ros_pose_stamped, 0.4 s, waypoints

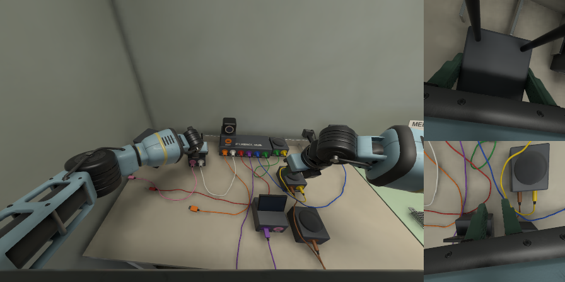R 435 -284 172, 34 4 -94, 12 -99 0, 24. L 652 80 52, 51 2 -86, 4 -100 1, 90. Base. Head 0 40. Camera 114 0 590, 76 0 -64, 0 -100 0
right_pose: {position: {x: 0.4348, y: -0.2844, z: 0.1715}, orientation: {x: -0.983, y: -0.060, z: -0.173, w: 0.011}}
right_gripper: {position: 0.0238}
left_pose: {position: {x: 0.6522, y: 0.0801, z: 0.0518}, orientation: {x: -0.963, y: -0.021, z: -0.267, w: 0.002}}
left_gripper: {position: 0.0899}
base: {forward: 0.0000, left: 0.0000, turn_left: 0.000}
head: {pan: 0.001, tilt: 0.701}

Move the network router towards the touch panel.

right_pose: {position: {x: 0.4346, y: -0.2844, z: 0.1715}, orientation: {x: -0.983, y: -0.060, z: -0.173, w: 0.011}}
left_pose: {position: {x: 0.6519, y: 0.0802, z: 0.0663}, orientation: {x: -0.963, y: -0.021, z: -0.267, w: 0.003}}
left_gripper: {position: 0.0799}
